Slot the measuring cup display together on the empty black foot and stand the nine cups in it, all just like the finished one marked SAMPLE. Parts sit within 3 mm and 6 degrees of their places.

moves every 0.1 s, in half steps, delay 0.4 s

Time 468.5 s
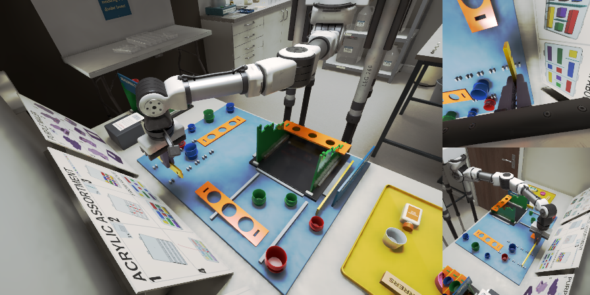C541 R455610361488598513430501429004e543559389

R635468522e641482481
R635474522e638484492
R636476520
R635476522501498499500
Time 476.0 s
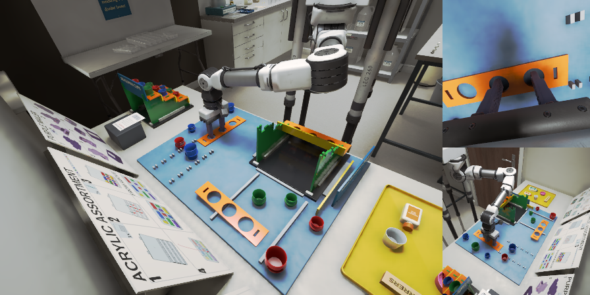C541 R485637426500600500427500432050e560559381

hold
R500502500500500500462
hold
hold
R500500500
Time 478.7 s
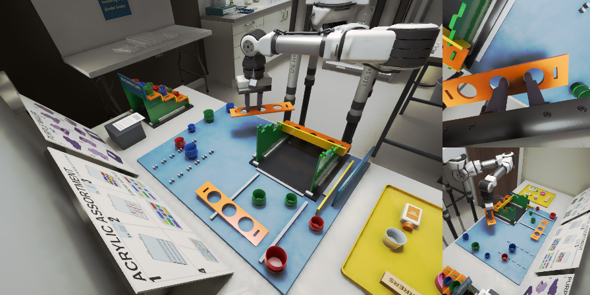C541 R524610422500600500400500496030e599548377

R566474400499560499500e587530537
R553494404499554499500e565532531
R540516419499544499500e544532522
R523534450500526500500
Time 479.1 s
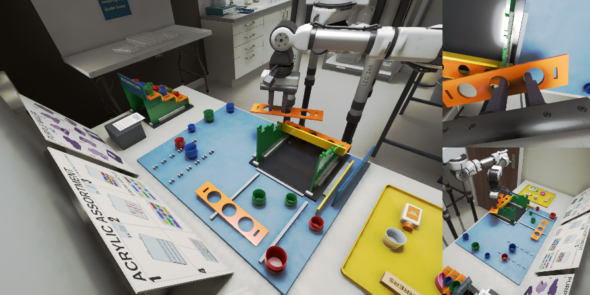C541 R542603407500600501408499539030e626552382

R507540478
R495532491
R489522491
R492510491
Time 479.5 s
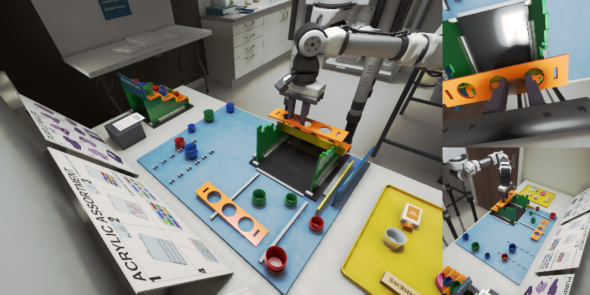C541 R552603389500600501427499569030e640559389

hold
R500500500
hold
hold
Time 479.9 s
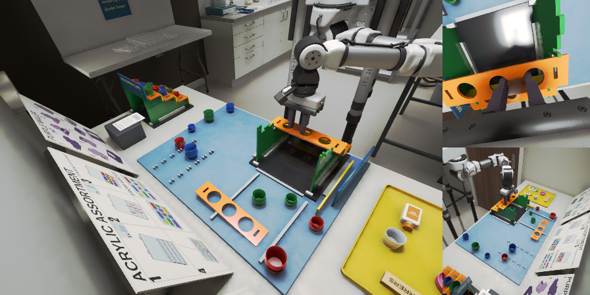C541 R551610387500600501428499570030e641563389

R500498503496500501500
R500498506493500504500
R500498506493500504500
hold
hold
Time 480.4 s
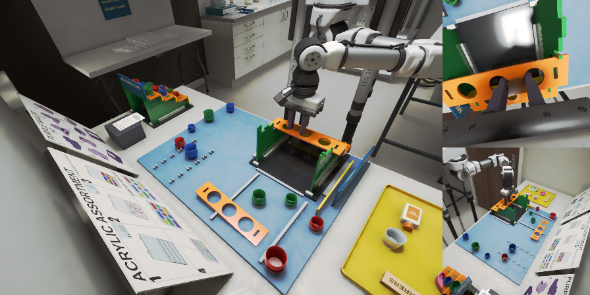C541 R551610387500600501428499570030e640563389

hold
R500500497
R500500497500500503500
hold
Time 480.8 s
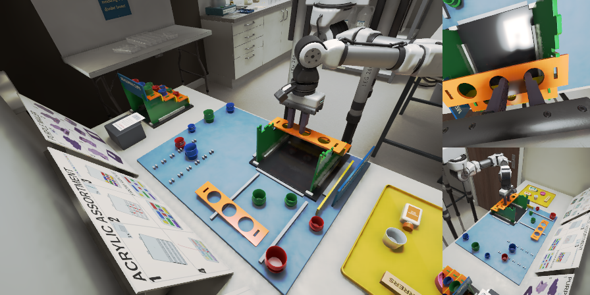C541 R551609388498600497428501570030e641563389

hold
R500500500
hold
hold
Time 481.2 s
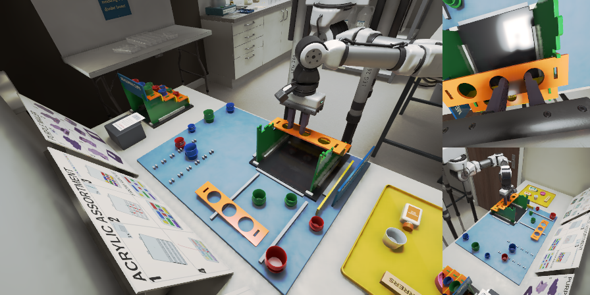C541 R551610387497600497428500570030e642564390

R500502500
R500506500
R500508500
R500510500
R500510500
R500510500
hold
